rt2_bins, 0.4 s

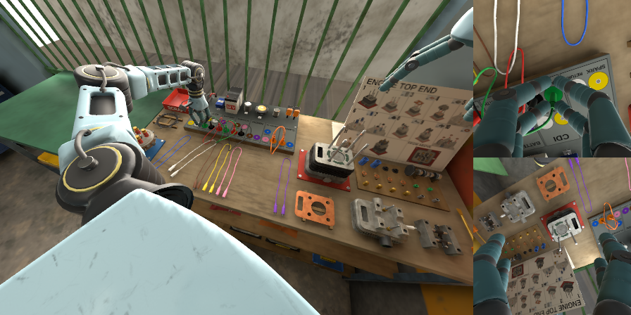R 548 -25 1228, 0 0 -100, 0 100 0, 112, tips 19 -66 131, 19 66 131, -19 66 131, -19 -66 131. L 423 570 887, -7 -3 -100, -9 100 -3, 2, tips 19 9 131, 19 -9 131, -19 -10 131, -19 11 131. Base. Head 43 54. Camera 108 53 1400, 43 40 -81, 68 -74 0

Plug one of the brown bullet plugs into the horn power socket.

0 128 128 128 128 128 128 0 128 128 128 128 128 128 128 128 128 128 128 128 128 128 130 128 128 128 230 128 128 128 128 128 128 128 127 128 128 128 128 128 128 128 128 128
